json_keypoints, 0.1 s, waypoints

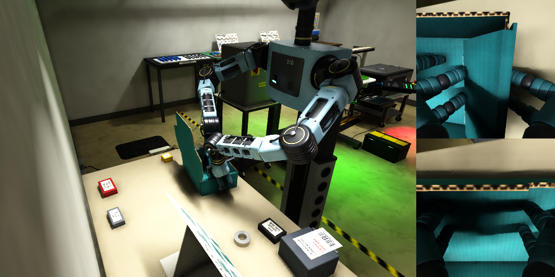R 389 -95 16, 0 0 -100, -1 100 0, 97, tips 18 -56 131, 19 57 130, -19 56 131, -19 -55 131. L 395 37 24, -21 -16 -97, -3 99 -15, 45, tips 19 30 114, 19 -31 115, -19 -32 115, -19 30 114. Base. Camera 773 840 689, -33 -83 -46, -93 37 -1
{"right": {"points": [388.7, -94.8, 135.6, 390.1, -153.3, 15.7, 388.4, -36.7, 15.5], "thumb": [18.4, -55.8, 131.1], "index": [18.6, 57.0, 130.5], "middle": [-18.6, 55.8, 131.1], "ring": [-18.6, -55.0, 131.2]}, "left": {"points": [419.7, 56.1, 139.6, 393.9, 69.5, 18.7, 396.2, 5.4, 28.5], "thumb": [18.5, 30.1, 114.3], "index": [18.6, -31.0, 114.8], "middle": [-18.6, -31.5, 115.1], "ring": [-18.6, 30.3, 114.3]}, "base": [0.0, 0.0, 0.000]}

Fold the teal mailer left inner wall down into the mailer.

{"right": {"points": [389.4, -97.1, 125.4, 388.7, -155.7, 5.1, 387.8, -37.5, 5.6], "thumb": [18.3, -56.0, 131.2], "index": [18.6, 57.7, 130.2], "middle": [-18.6, 55.9, 131.7], "ring": [-18.6, -54.0, 132.2]}, "left": {"points": [424.3, 39.8, 124.7, 387.4, 70.9, 10.3, 387.9, 6.9, 10.6], "thumb": [18.4, 30.0, 114.2], "index": [18.6, -30.9, 114.1], "middle": [-18.6, -32.3, 114.6], "ring": [-18.6, 30.0, 114.3]}, "base": [0.0, 0.0, 0.001]}
